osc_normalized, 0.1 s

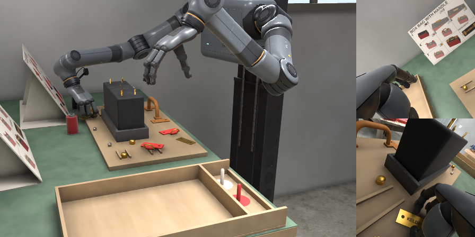R 607 -241 16, -11 -5 -99, -9 100 -4, 10, tips 17 27 108, 25 62 109, 6 44 70, -13 40 62. L 616 328 291, 0 0 -100, -99 17 0, 96, tips 17 13 122, 29 -106 123, 6 -107 125, -18 -107 121. Base. Camera 1210 1171 519, -57 -76 -32, -80 59 1

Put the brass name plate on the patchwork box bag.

[0.000, 0.000, 0.017, 0.000, 0.000, 0.000, 1.00, 0.003, 0.007, -0.003, 0.000, -0.006, -0.003, 0.000, 0.000, -0.008, 0.000, 0.000, 0.000, 0.000, 0.000, 0.000, 0.000, 0.000, 0.000, -1.00, 0.000, 0.000, 0.000, 0.000, 0.000, 0.000, 0.000, 0.000, 0.000, 0.000, 0.000, 0.000, 0.000, 0.000, 0.000]
